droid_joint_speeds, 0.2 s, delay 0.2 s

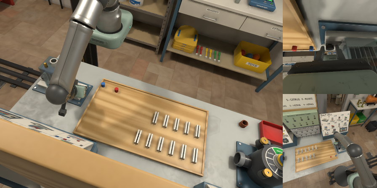R joints 72 56 -18 79 9 90 -13, 85 -464 54, -12 67 -74, -98 -17 0, 36. Torso joints 575. Base. Camera 421 -898 757, -6 59 -81, 95 28 13

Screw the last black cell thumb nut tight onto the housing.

[-0.39, -0.18, 0.08, 0.35, -0.90, -0.51, -0.85, 0.67, 0.000, 0.000, 0.000, 0.00]
